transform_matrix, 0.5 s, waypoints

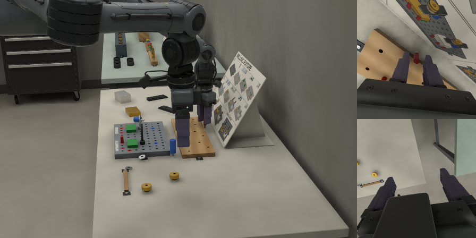R 401 -356 307, 0 0 -100, 0 -100 0, 94. L 527 438 38, 0 0 -100, 56 -83 0, 30. Base. Camera 349 -1533 793, 3 93 -35, 100 -4 -2
right matrix: 1.000 -0.001 -0.001 0.401 -0.001 -1.000 -0.001 -0.356 -0.001 0.001 -1.000 0.307; gripper: 0.094
left matrix: 0.826 0.564 -0.002 0.527 0.564 -0.826 -0.003 0.438 -0.003 0.001 -1.000 0.038; gripper: 0.030
base: 0.000 0.000 0.000

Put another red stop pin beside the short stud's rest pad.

right matrix: 1.000 -0.001 0.000 0.401 -0.001 -1.000 0.000 -0.355 0.000 0.000 -1.000 0.307
left matrix: 0.827 0.563 -0.002 0.530 0.563 -0.827 0.000 0.440 -0.002 -0.002 -1.000 0.039; gripper: 0.000
